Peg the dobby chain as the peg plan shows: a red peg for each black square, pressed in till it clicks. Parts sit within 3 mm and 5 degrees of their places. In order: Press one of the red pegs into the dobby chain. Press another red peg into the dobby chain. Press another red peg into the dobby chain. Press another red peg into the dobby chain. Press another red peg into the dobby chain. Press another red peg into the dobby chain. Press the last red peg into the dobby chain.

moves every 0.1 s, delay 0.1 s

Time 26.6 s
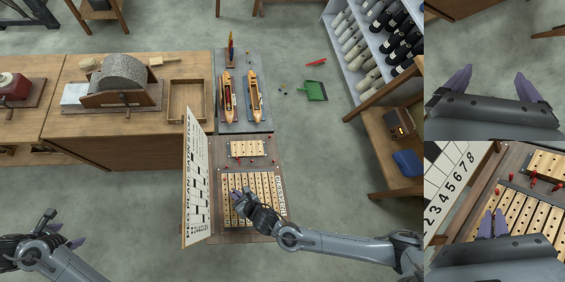C568 R522712274459576551578500562010e622632227 L371696233503599511589503455094e449653190 E488568

R500507500
R500508500
R500508500
R500508500
R500510500
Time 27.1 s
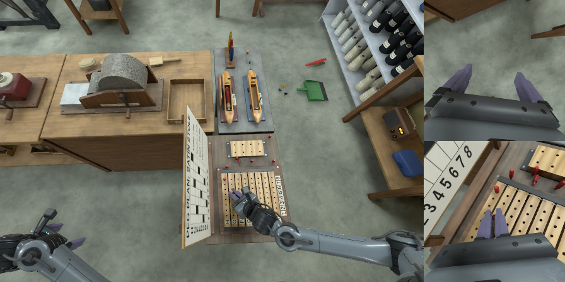C568 R522715274459575551578500562010e621633227 L372696233503599511589503455094e449653190 E488568

R500510500
R500509500
R500503500
R500499500
hold
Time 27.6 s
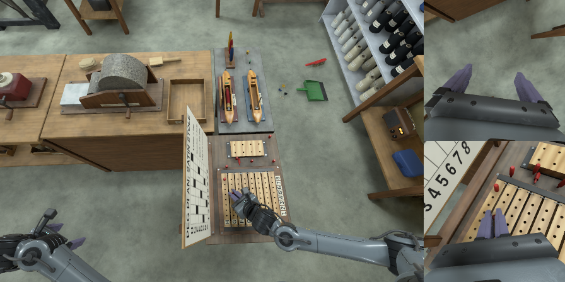C568 R522717274459575551578500562010e620633226 L371696233503599511589503455094e449653190 E488568

hold
R500498500500500501511
hold
R500499500500500500500
hold
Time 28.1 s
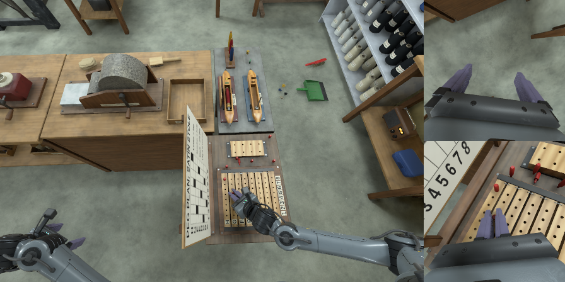C568 R522717274459575551578500562021e621633227 L371696233503599511589503455094e449653190 E488568

R500498500
R500490500
R500482501500501500500
R499481507499504500500
R498485516499508499508
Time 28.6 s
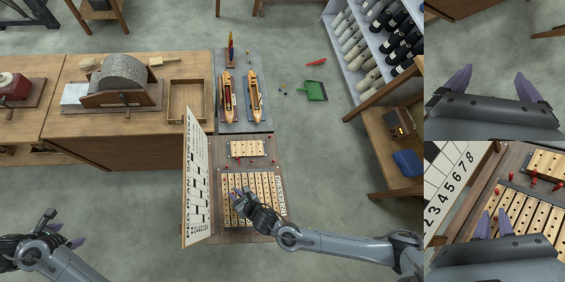C568 R522710275460576552580500560021e622632227 L372696233503599511589502455094e449653190 E488568

R495489529499513499500
R493493539498516499500
R493497543498516499500
R493499543499516499500
R494502538500517500500
